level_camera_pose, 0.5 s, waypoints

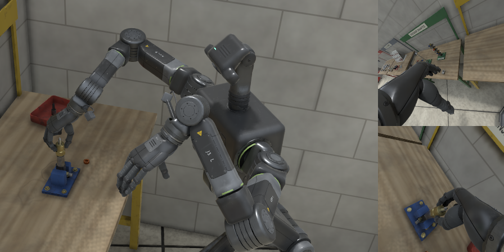R -321 1220 1536, 1 100 0, -94 1 -34, 22, tips 15 28 124, 24 66 125, 6 65 125, -9 40 63, -21 39 58. L -22 923 1053, 0 100 0, 90 0 43, 96, tips 15 12 123, 21 -106 124, 4 -106 125, -13 -107 122, -28 -104 102. Base. Camera 1381, 6 58 81, 100 -10 0
R420805634501600500406501466022t500500500i500500500m500500500r500500500l500500500 L494731513500600500590500543096t500500500i500500500m500500500r500500500l500500500 B500500500

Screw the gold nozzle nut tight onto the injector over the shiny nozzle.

R420805634500600500426500567007t502514497i499494499m499492498r499500496l500500497 L495731513500600501590500543096
